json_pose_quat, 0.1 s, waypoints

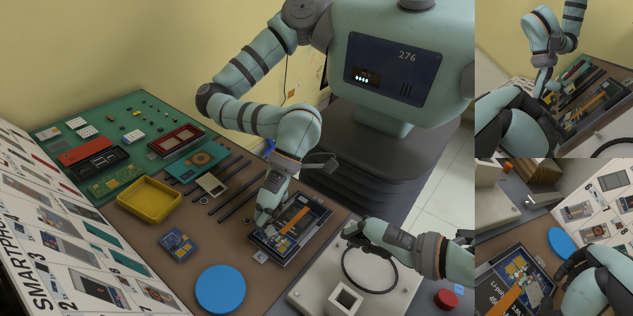R 475 -22 38, 3 0 -100, 100 8 3, 13, tips 14 21 90, 14 58 91, 6 36 62. L 438 129 78, 1 -45 -89, -14 88 -45, 0, tips 18 -37 67, 15 -38 104, 5 -37 62. Base. Camera 804 197 537, -56 -52 -64, -69 73 1
{"right": {"position": [0.475, -0.022, 0.038], "rotation": [0.010, 0.677, 0.736, 0.011], "gripper": 0.013, "thumb": [0.014, 0.021, 0.090], "index": [0.014, 0.058, 0.091], "middle": [0.006, 0.036, 0.062]}, "left": {"position": [0.438, 0.129, 0.078], "rotation": [0.010, 0.070, -0.971, 0.230], "gripper": 0.000, "thumb": [0.018, -0.037, 0.067], "index": [0.015, -0.038, 0.104], "middle": [0.005, -0.037, 0.062]}, "base": [0.000, 0.000, 0.000]}

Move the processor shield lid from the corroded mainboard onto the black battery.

{"right": {"position": [0.474, -0.021, 0.032], "rotation": [0.009, 0.731, 0.682, 0.006], "thumb": [0.014, 0.022, 0.090], "middle": [0.006, 0.036, 0.061]}, "left": {"index": [0.015, -0.039, 0.105], "middle": [0.005, -0.037, 0.063]}}
